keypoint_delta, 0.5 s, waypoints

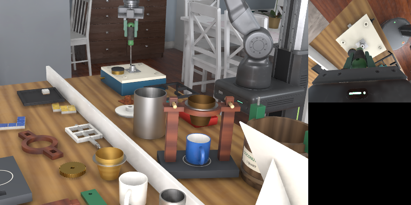R -89 387 1927, 0 100 0, 100 0 -4, 33. Base. Camera 1403, 1 34 94, 100 -4 0

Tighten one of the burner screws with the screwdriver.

R501508501533501493467501504 B500500500
